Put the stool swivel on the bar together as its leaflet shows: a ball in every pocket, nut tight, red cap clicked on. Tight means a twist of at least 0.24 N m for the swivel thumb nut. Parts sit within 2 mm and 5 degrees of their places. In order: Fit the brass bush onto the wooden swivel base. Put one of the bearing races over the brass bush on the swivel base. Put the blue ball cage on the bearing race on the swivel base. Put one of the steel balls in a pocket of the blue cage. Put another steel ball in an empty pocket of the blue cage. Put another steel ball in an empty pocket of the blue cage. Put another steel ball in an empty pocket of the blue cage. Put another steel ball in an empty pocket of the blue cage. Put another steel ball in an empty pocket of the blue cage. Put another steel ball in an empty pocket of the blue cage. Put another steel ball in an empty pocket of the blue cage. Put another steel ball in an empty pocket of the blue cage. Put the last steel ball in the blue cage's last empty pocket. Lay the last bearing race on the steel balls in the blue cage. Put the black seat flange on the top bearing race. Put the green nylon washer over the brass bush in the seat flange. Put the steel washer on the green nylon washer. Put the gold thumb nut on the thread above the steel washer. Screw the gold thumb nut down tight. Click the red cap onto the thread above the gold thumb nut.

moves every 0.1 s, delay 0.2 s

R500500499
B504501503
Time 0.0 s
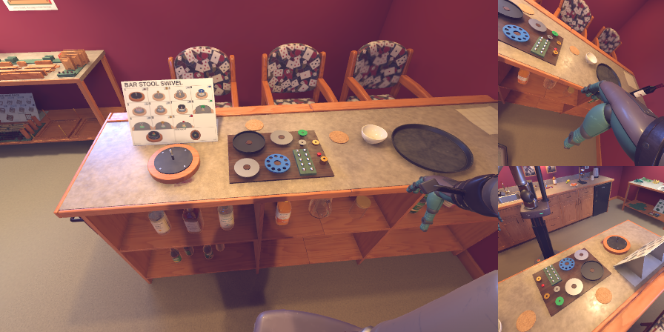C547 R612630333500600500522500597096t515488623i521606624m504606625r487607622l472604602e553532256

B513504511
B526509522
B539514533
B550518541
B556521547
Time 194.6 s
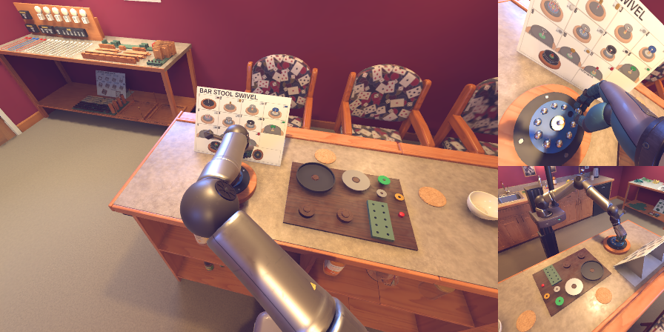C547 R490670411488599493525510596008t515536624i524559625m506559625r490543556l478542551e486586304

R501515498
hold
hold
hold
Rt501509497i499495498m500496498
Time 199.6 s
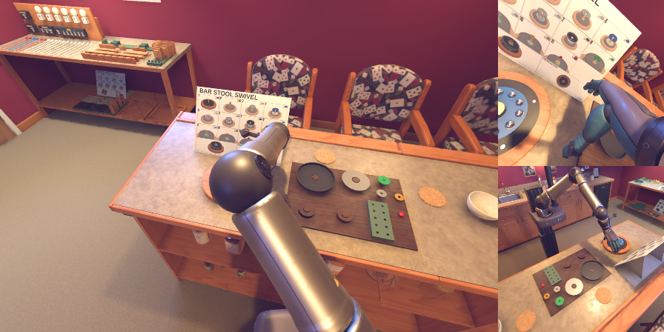C547 R524663410492600498524504597096t515477617i521615618m504615620r488616616l473610598e501571307

R565507494503500497500t500499500m500501500
R565507495503500497500t502500501
R565507495503499498500t502500500e554492512
R566507495503499498500t500500499l500502498e555495511
R566507494503499498500t499500500e555497509
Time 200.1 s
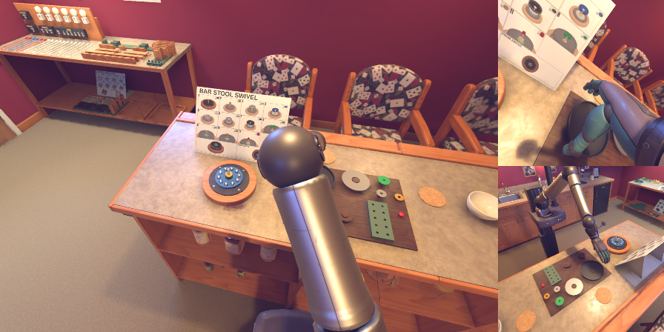C547 R553667408496600502524499597096t515479618i521614619m504616620r488616616l473609599e521565314

R566506494503500498500t499500500e555499507
R565507495503499498500l499502498e554503506
R565507495503499498500e551506505
R565507495504499498500e548509504
R561507495503500498500e543511503
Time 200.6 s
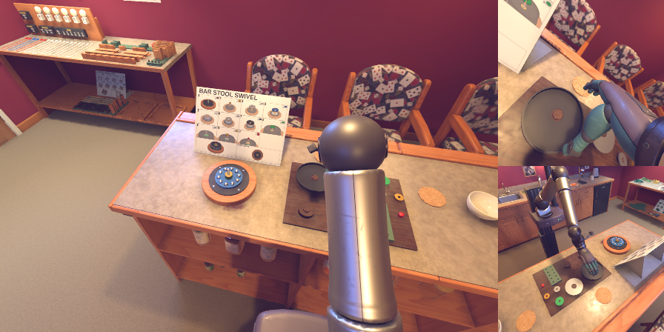C547 R581670406499600506522494597096t515479618i521614619m504616620r488616616l473608600e545563317

R553508495503500498500e536512503
R541510496
R528515497502500499500
R517520498
R509523498
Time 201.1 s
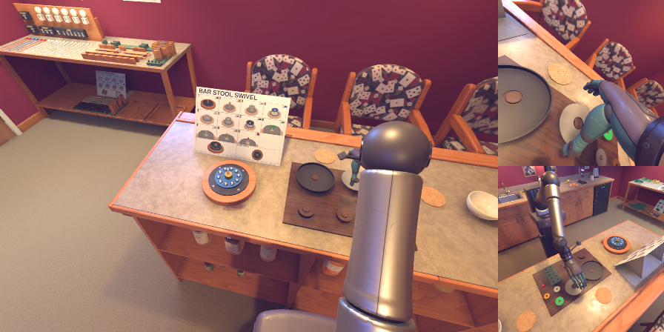C547 R606674405502599510521490597096t515479618i521614619m504616620r488616616l473607600e562568318

R504519498
R500511499
R500504499
hold
Rl499504497
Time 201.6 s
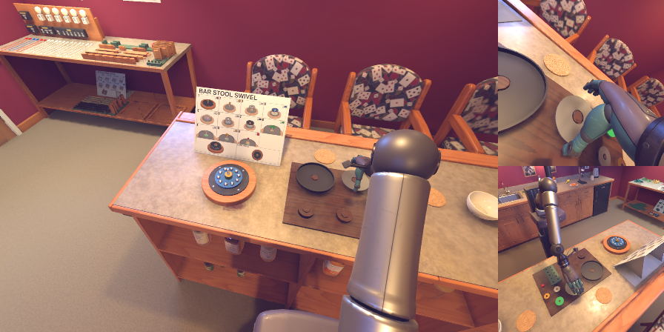C547 R611683404502599511521489597096t515479618i521614619m504616620r488616616l473607600e569573320

hold
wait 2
R499499499l499503498
hold
Rl500503498
R499500499
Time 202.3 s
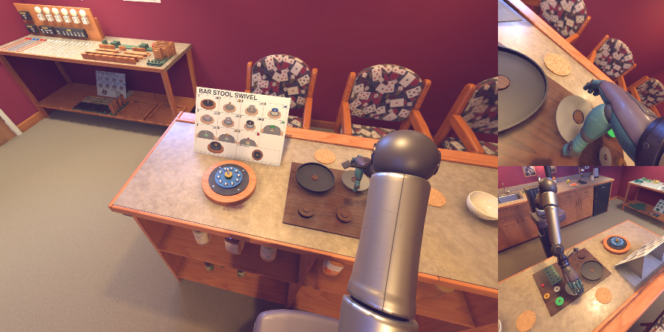C547 R611683404502599511521489597096t516479618i521614619m504616620r488616616l472610599e569573320

Rl500501499
hold
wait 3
Rl499503498
hold
hold
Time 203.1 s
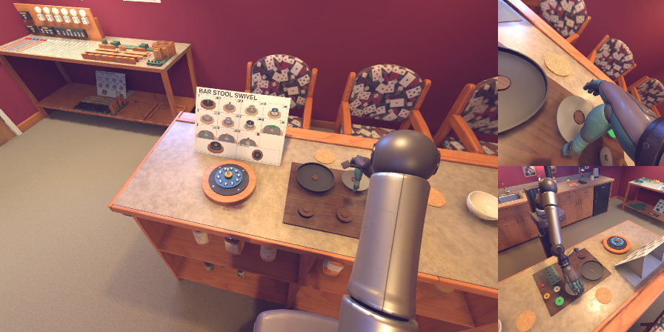C547 R610683404502599511521489597096t516479618i521614619m504616620r488616616l472611598e569573320

R503505499
R506511499
R506516499l500499500
R504515500
R502510502
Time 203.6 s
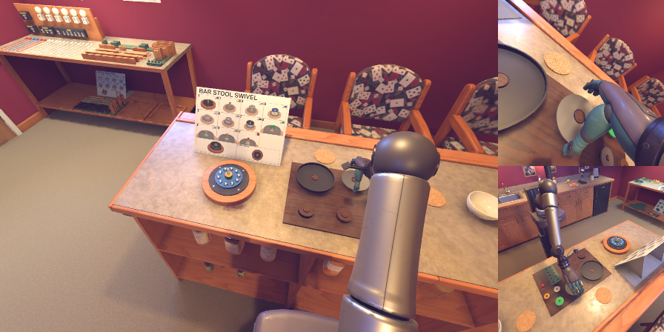C547 R611685405502599511521489597096t516479618i521614619m504616620r488616616l471613596e570574321

R501505504l500503498
R500501504l500503498
hold
hold
Rt499500500
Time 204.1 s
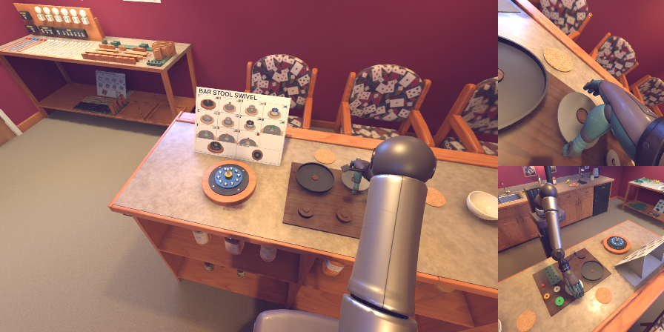C547 R612689406502599511521489597096t516478618i521614619m504616620r488616616l472612597e572578322

hold
Ri501498501m500498502r499498502
Ri501494502m500494501r499494502
Rm500494501r498494502
Ri500494502m500494501r499494502
Ri500494502m500494501r500494502
Ri500494502m500494501r500494502
Ri500494502m500494501r500494502
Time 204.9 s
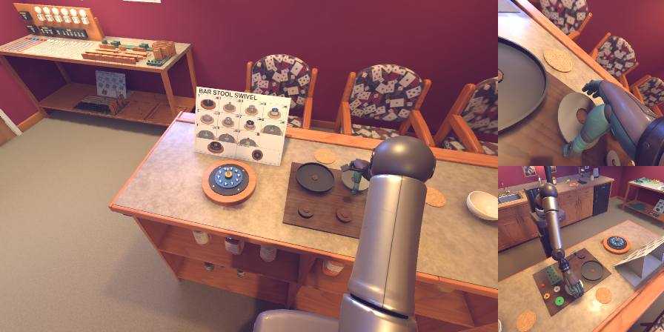C547 R612689406502599511521489597096t515478618i522608621m504609622r486610619l472613596e571578323

Rt500501500i500494501m500494500r500494501
Ri500494501m500494500r500494501
Ri500494501m500494500r500494501
Ri500494501m499494501r500494501
Ri499494501r500494501
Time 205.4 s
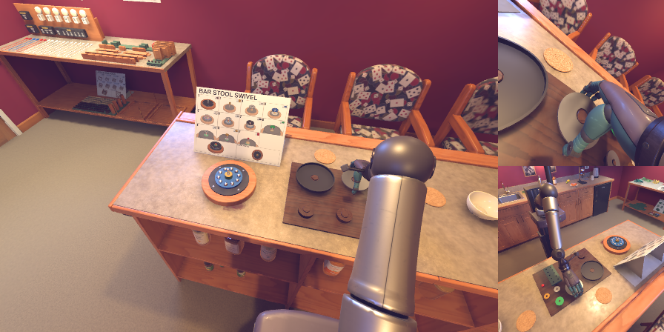C547 R612689406502599511521489597096t516479618i522599623m504601623r487600621l472613596e571578323

Rr500494501
Rm500496500r501494500
Rt498501501
hold
R500500498
hold
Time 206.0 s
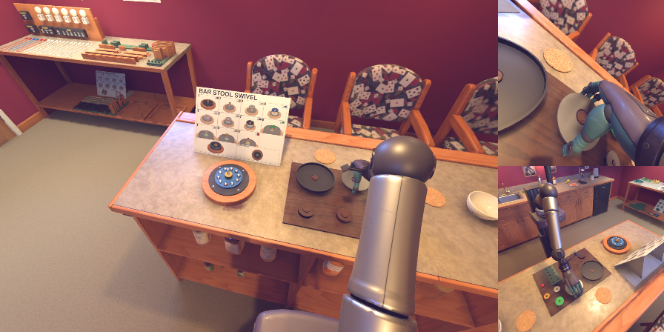C547 R612689406502599511521489597096t516477617i521596624m503599623r487594622l472613596e571578322

R501500498
hold
hold
R500497498
R500495499
R500494499
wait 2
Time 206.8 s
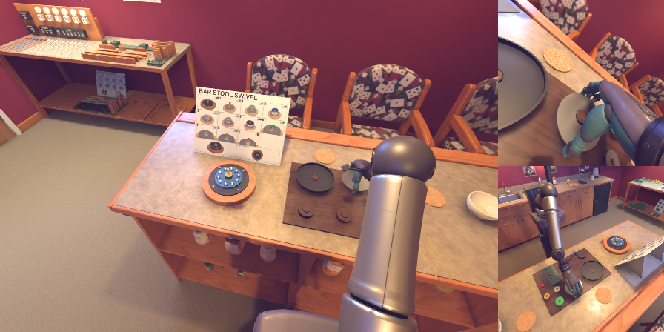C547 R612689406502599511521489597096t516476617i521595624m503599623r487593622l472613596e571578322

R499498499m500497500
Rm500496500
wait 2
R500501498
R501504498
hold
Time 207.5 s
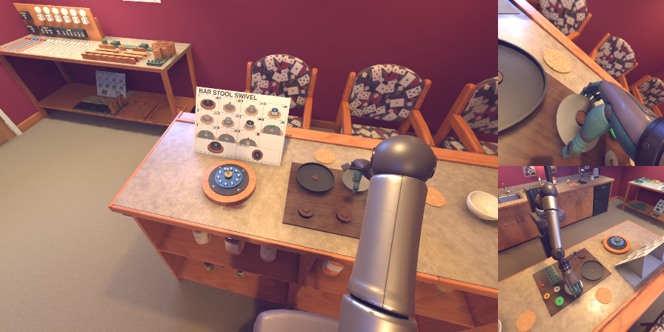C547 R612688406502599511521489597096t516476617i521594624m503598623r487593622l472613596e571577322

R500503498
hold
hold
hold
Rt499502501i500499500m500498500r500498500
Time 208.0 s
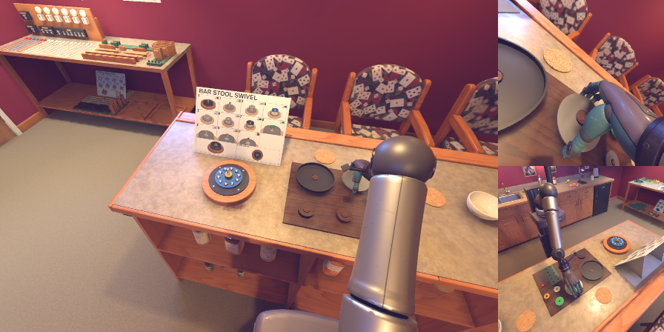C547 R612689406502599511521489597096t516476617i521594624m503598623r487593622l472613596e571578322

R500500498t500499500i500499500m500499500r500499500
R500492498t500498499i500502500m500502500r500502500l500502498
R501483499t504496497i500504500m500504500r500504500l500503497
R501478499t502493494i500514499m500516497r500515498l499507493
R500480499t497494495i500521494m501517496r500516496l499506494
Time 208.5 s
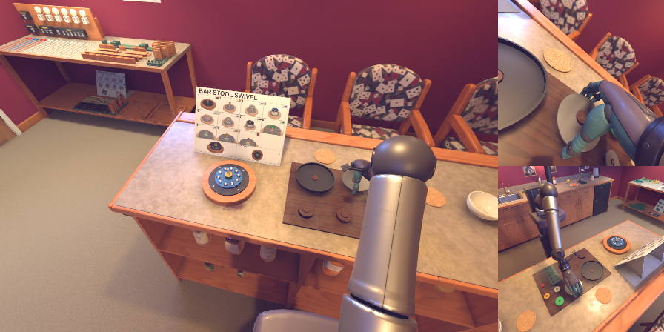C547 R612688406502599511521489597096t516474616i521596624m503599623r487595622l472613596e571578322

R499488498t497500499i500515494m501512497l500503497
Rt498506504i500506496m501504499r500509496l500500501
Rt500508506l500498502
R500499499t497508504l499498502
Rt499505502m500499500l500498502
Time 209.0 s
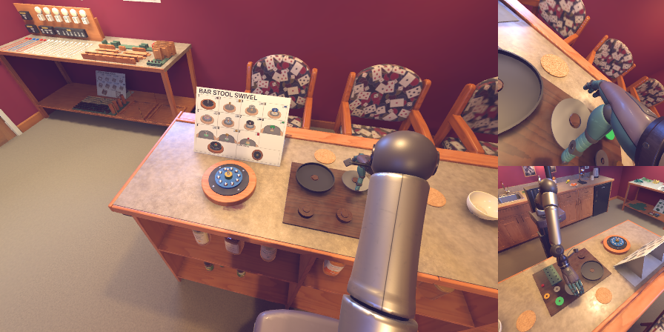C547 R612682406502599511521489597096t515472614i521615619m504616620r487613617l472615594e569574321

Rt501502500
Rt503500500
Rt502500500
hold
Rt499500500
hold
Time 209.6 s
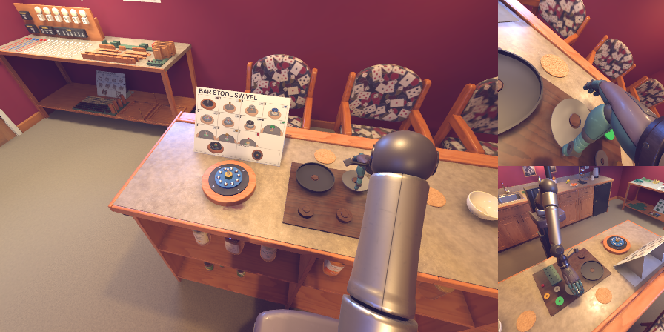C547 R612682406502599511521489597096t516479618i521615619m504615620r487615616l472613596e569574321

hold
R500498497
R499497495
R499498494
R499501494
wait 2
R500500498
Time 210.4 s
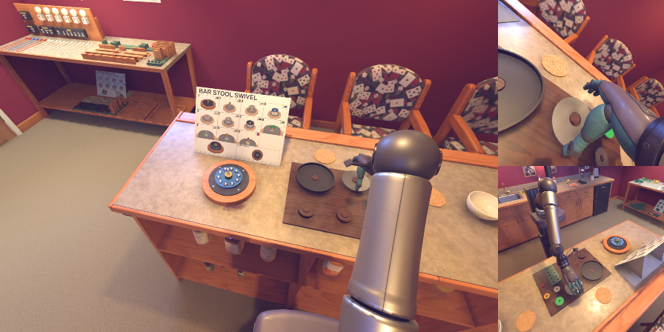C547 R612681405502599511521489597096t515479618i521615619m504615620r487615616l472613596e569573320

hold
hold
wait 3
R500506498
R501514498
R501519498e506513506
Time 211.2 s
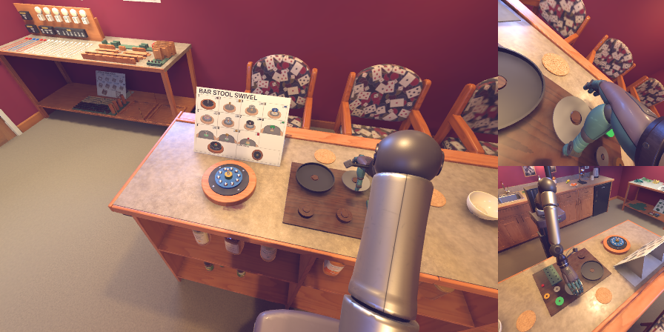C547 R612682404502599511521489597096t515479618i521615619m504615620r487615616l472613596e570573320

R501518499
R500512502
R500506504
R501502504
hold
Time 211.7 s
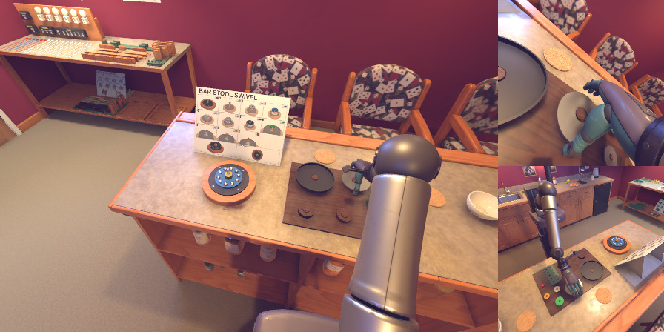C547 R612688404502599511521489597096t515479618i521615619m504615620r487615616l472613596e572577321

hold
hold
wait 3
R500499500
hold
hold
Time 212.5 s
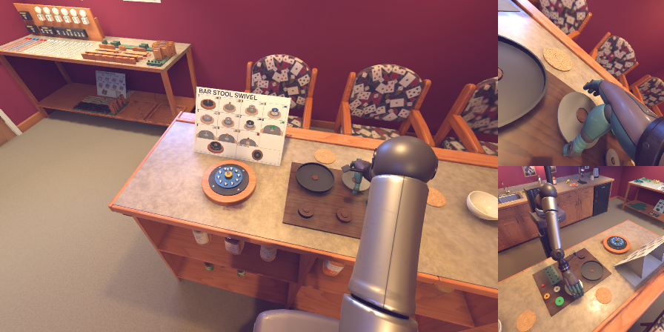C547 R613689406502599511521489597096t515478618i521615619m504615620r487615616l472613596e572578322

Rt500501500
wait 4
Ri500496502m500495502r500495502
Ri501495502m500495501r499495502
Ri501495502m500495501r499495502
Ri500495502m500494501r499495502
Ri500495502m500495501r500495502
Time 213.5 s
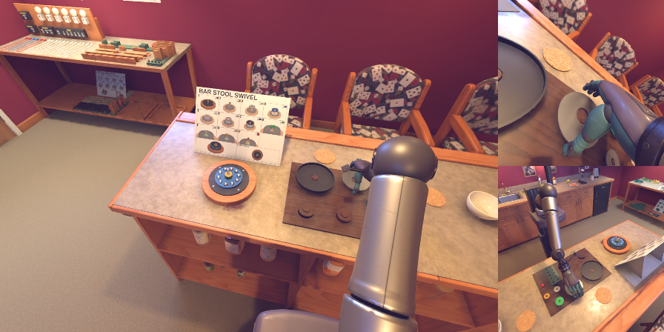C547 R613689406502599511521489597096t516479617i522612620m504612621r487612618l472613596e572578322

Ri500495502m500495501r500495502
Ri500495502m500495501r500495501
Ri500495502m500495501r500494501
Ri500495502m500495501r500494501
Ri500494501m500495500r500494501
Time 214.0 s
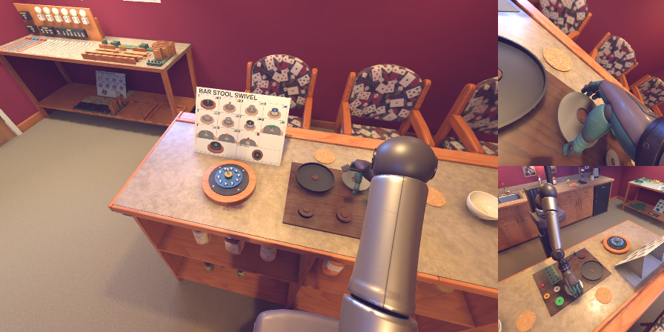C547 R613689406502599511521489597096t516479617i522604623m504604622r486605621l472613596e572578322

Ri499494501m499495500r500494501
Ri499494501r500494501
Ri499494501r501494501
hold
Rm501497501r501495500
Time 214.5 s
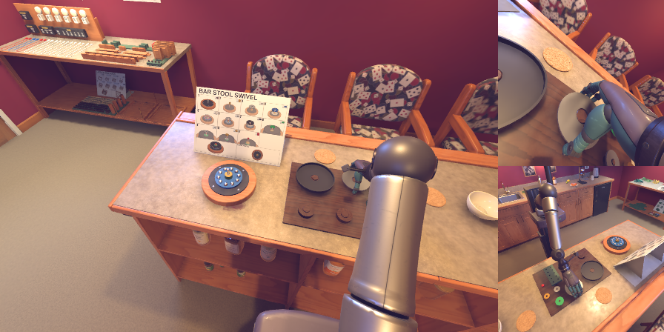C547 R613689406502599511521489597096t516479617i521597625m503601623r487596622l472613596e572578322

hold
R500500497
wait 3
R499497498
R499495498
R499494498
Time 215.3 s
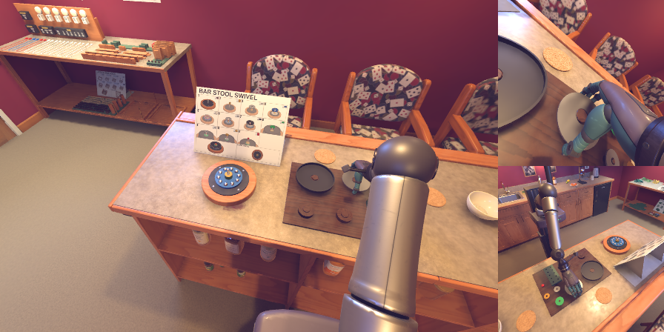C547 R613689406502599511521489597096t517479617i521596625m504600623r487594622l472613596e572578322

hold
hold
hold
hold
R500489498
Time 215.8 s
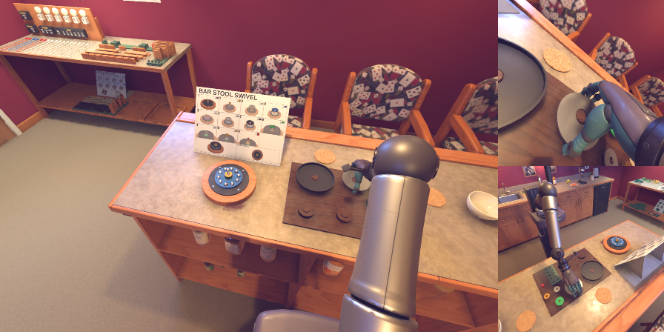C547 R612688405502599511521489597096t517479617i521596625m504600623r487594622l472613596e572577322

R500480498
R498470498
R495468498
R488471499500499499500
R479478499500498500500
R466486499500496500500
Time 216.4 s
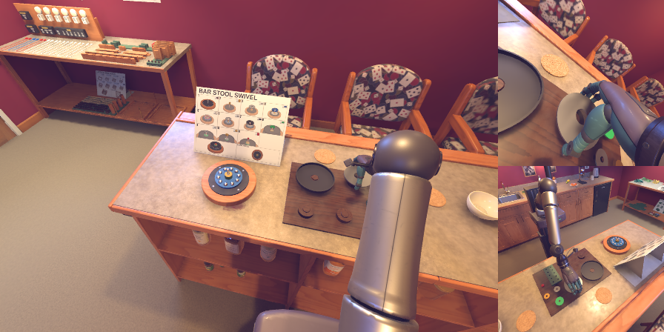C547 R612680405502599511521489597096t517479617i521596625m504600623r487594622l472613596e569572320

R454491499500495500500e481486495
R443494498500494500500e478486494
R436494498500494500500
R434493498500494500500
R434494498500493500500
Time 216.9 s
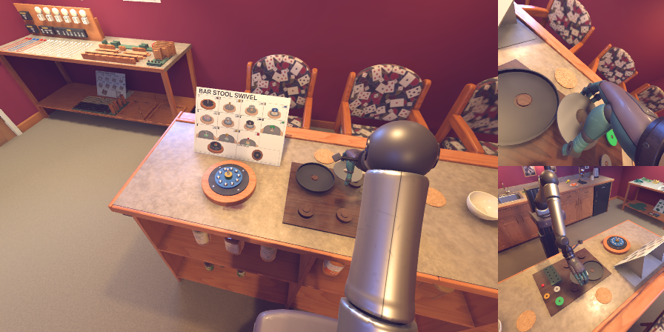C547 R596674406502599511516488598096t517479617i521596625m504600623r487594622l472613596e561565317

R434494498500493500500
R434494498500493501500
R434494498500493501500
R434494498500494500500
R434495498500493500500
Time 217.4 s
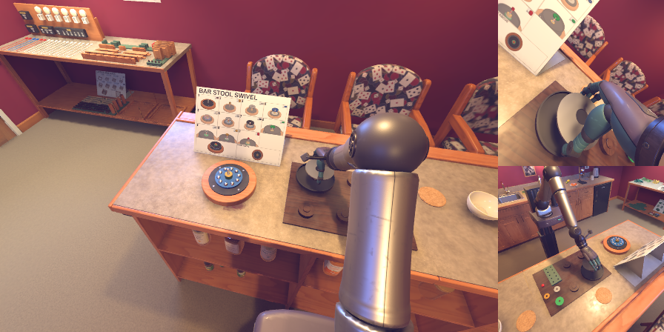C547 R567671406501599512506488599096t517479617i521596625m504600623r487594622l472613596e552559313

R434495498500493500500
R435494497500493501500
R435494497500494501500
R435494498501494500500
R435494498501493500500e489503502
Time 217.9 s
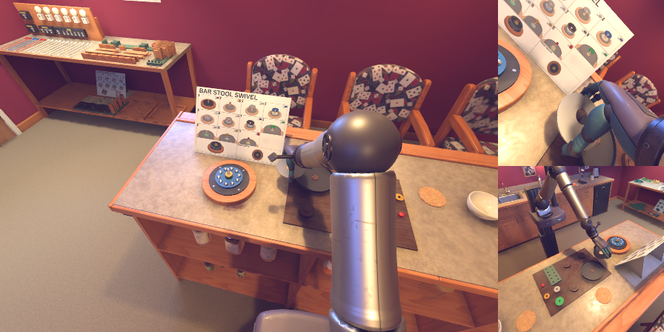C547 R538669406499599512496488599096t517479617i521596625m504600623r487594622l472613596e541557311

R434494498500493500500e492504504
R435493498500493501500e495506506
R435493498500493500500e493508507
R436493498501493500500e491511508
R439494498500494500500e489512509
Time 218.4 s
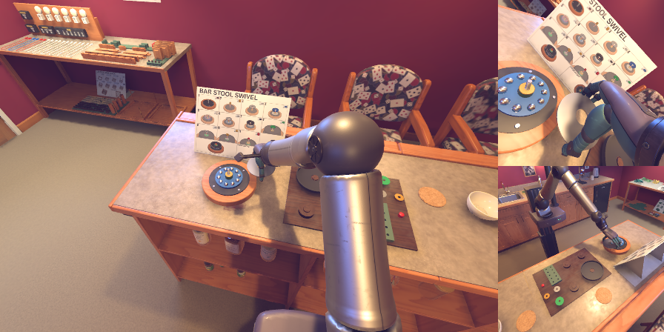C547 R509667406498599512486488598096t517479617i521596625m504600623r487594622l472613596e537558312

R446495498500495501500e489512509
R459499498500496501500e488511508
R473503498e489510506
R485509498501498500500
R493513498
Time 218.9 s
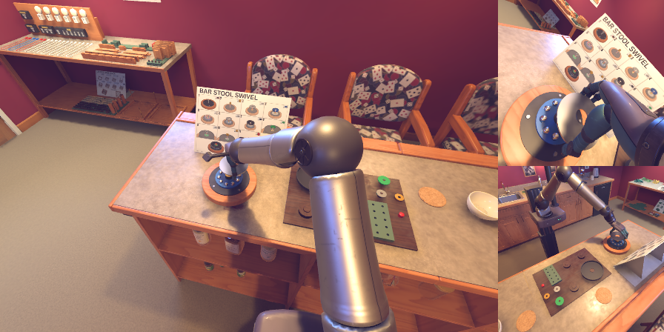C547 R484666406496599512478488597096t517479617i521596625m504600623r487594622l472613596e532562315

R498511499
hold
hold
hold
hold
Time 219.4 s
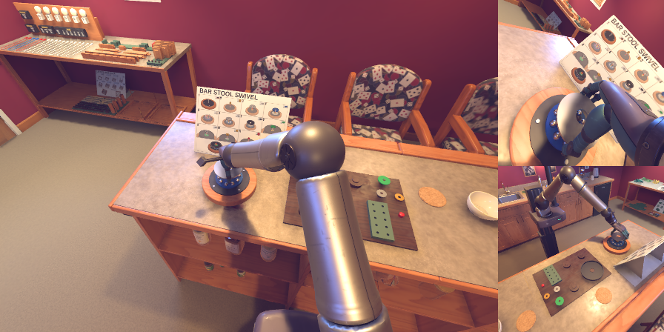C547 R480670406496599512476487596096t517479617i521596625m504600623r487594622l472613596e528565316

hold
hold
hold
R502498498
hold
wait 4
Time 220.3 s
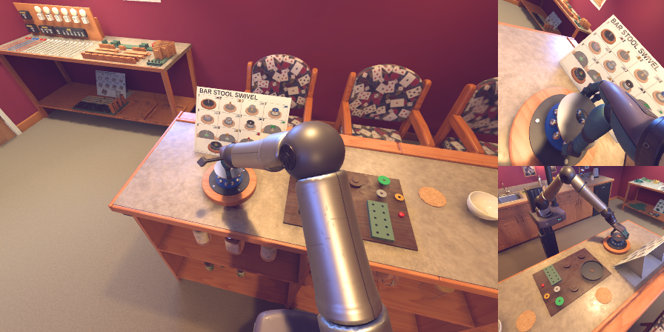C547 R480670406496599512476487596096t517479617i521596625m504600623r487594622l472613596e527565316

R501508498
R501517498
R501523498
R501521499
R501517498
R501513498e480509499
hold
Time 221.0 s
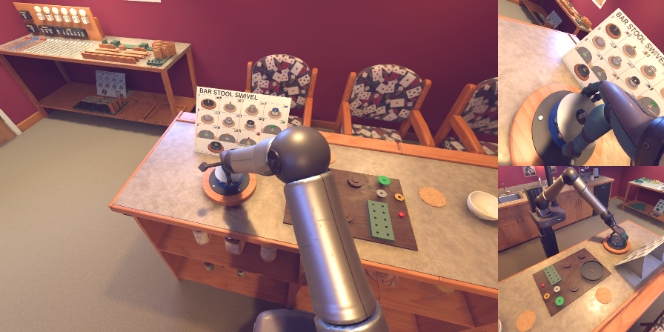C547 R480677406496599512476487596096t517479617i521596625m504600623r487594622l472613596e522569317

R501502498
hold
hold
hold
R501500499i500497500m500498500r500497500
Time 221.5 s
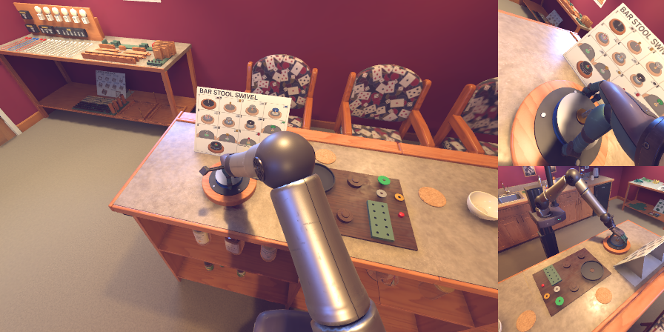C547 R480681406496599512476487596096t517478617i521596625m504600623r487594622l472613596e517570317

Rt499500500i500499500m500499500r500499500
Rt497499499i500501500m500501500r500501500l500501499
Rt504496498i500503500m500503500r500503500l500503497
R501499499t505494497i500503501m500505500r500504500l500505495
Rt498489491i500520492m500517494r500524492l499508492
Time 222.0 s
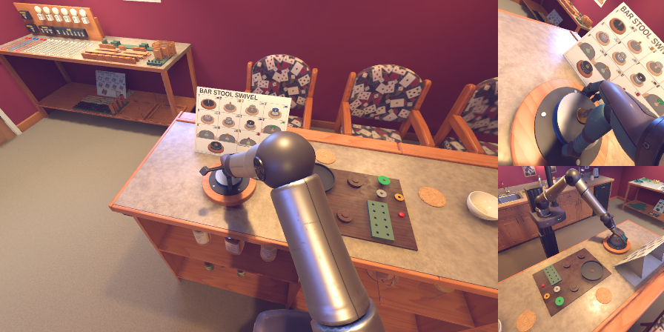C547 R480681406496599512476488596096t516477617i522598625m504601623r487596622l472613596e517571317

Rt496494495i500518492r500519493l499505495
Rt496500499i499513493m500511496r500514494l499501499
Rt499506505r501504498l500498502
Rt499509506m500500501
Rt501506504
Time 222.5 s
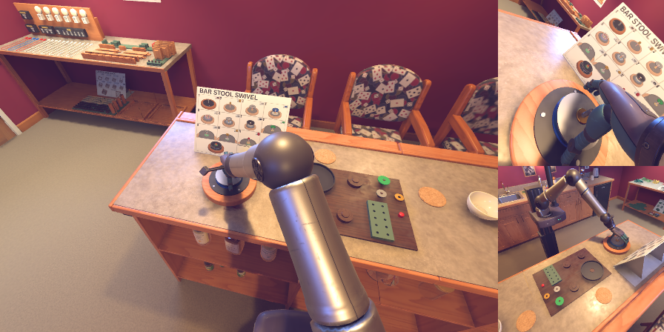C547 R480681407496599512476487596096t516469612i521617618m504618618r487617615l472615594e517571317

Rt500504502
Rt501502501
hold
R501498498
R501491498t499501500
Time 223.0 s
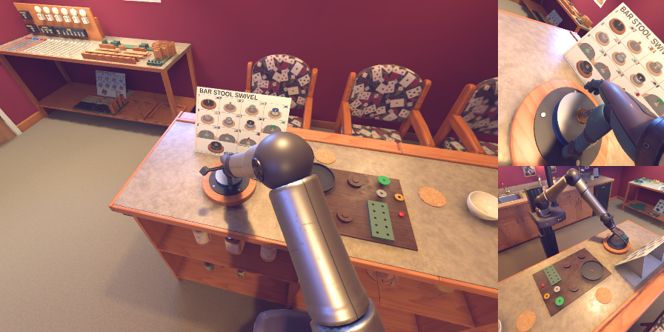C547 R480681407496599512476487596096t516476617i521617617m504618619r488618615l472614595e517571317

R501484498
R502480498t499500500
R501482498
R501488498
hold
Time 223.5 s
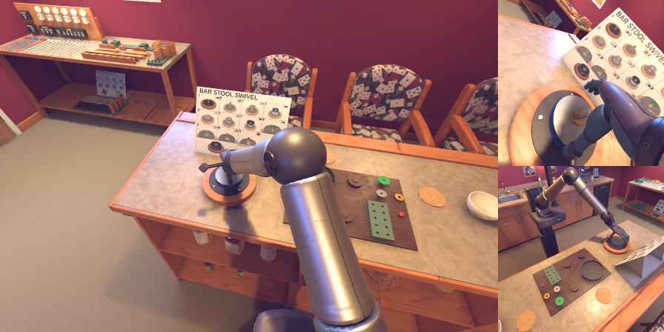C547 R480676406496599512476487596096t515477617i521617617m504618619r488618615l472614595e521568317

hold
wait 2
Rt500501501i500498501m500499500
Rt500504503i500495504m500496502r500498502l500499500
Rt502507505i500489506m500493504r500494504l500497503
Rt501510505i500491505m500491505r500492505l500494504
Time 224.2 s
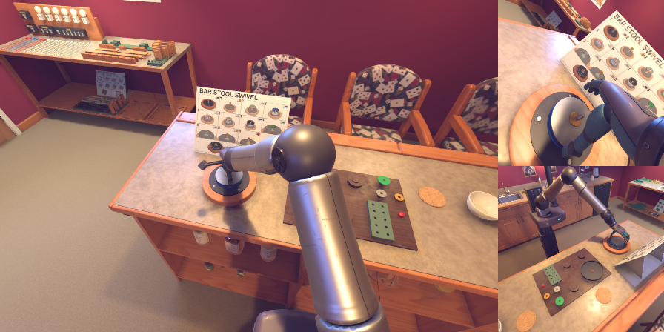C547 R480674406496599512476487596096t515477617i521616618m504617619r488618615l472614595e524567317

Rt500508503i500493503m500492504r500491505l499494505
hold
Rl500496503
hold
hold
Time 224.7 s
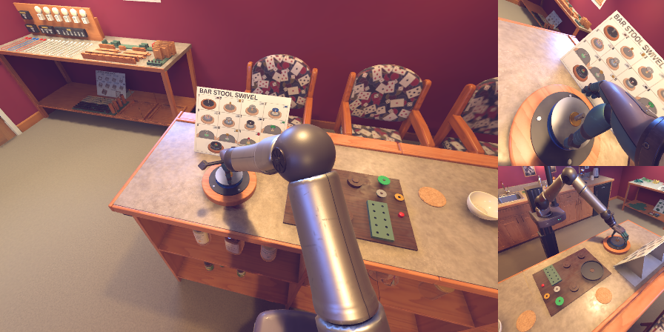C547 R480674406496599512476487596096t516488623i521606624m504606625r488608621l471608600e524567317

hold
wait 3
Rt500499500i501505498m500506499r499505498l498501499
Rm501506499l497501499
Ri501505498m501506499l497501499
Ri501503499m501506499l497502499
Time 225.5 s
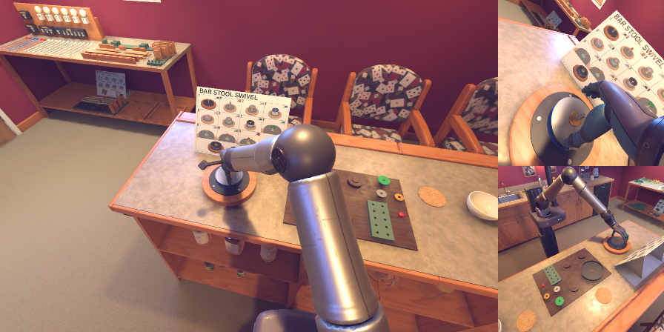C547 R480674406496599512476487596096t516488623i521608623m504609624r488609621l471605602e524567317

Rm500506498r500501500l498503498
Ri500502499m500506498
Ri500502499m500506498
Rm500506498l499503498
Ri500501500m500506498l499503498
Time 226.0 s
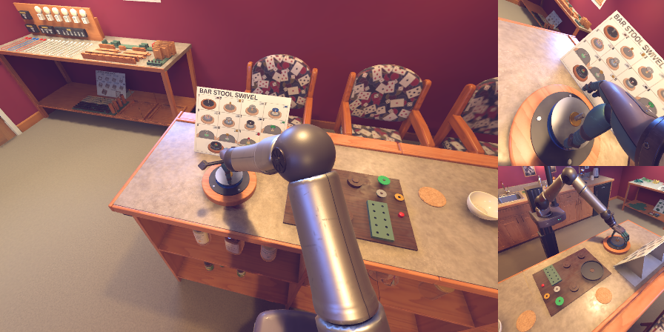C547 R480674406496599512476487596096t515487623i522613621m505618622r487613620l467608599e524567317

Rm500505497
Ri500501500m500505498l499501499
Ri500501499m500505497l499501499
Ri500502499m500505497l499502499
R501497498i500502499m500512493l498506495
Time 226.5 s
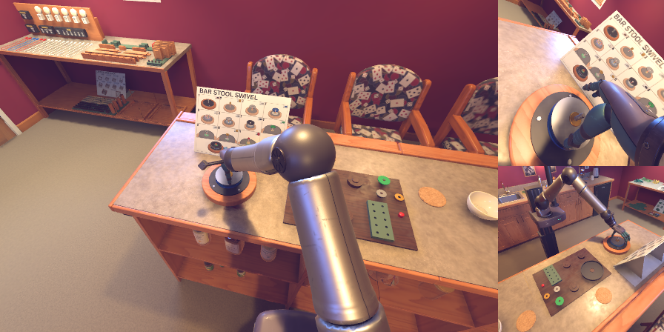C547 R480674406496599512476487596096t515487623i522614621m505627619r487613620l466611597e524567317

R501488498
R502477499m500508495
R507473499m500506497l499503496
R514476499499501500500l499503496
R524486498498502500500m500504498l499503496
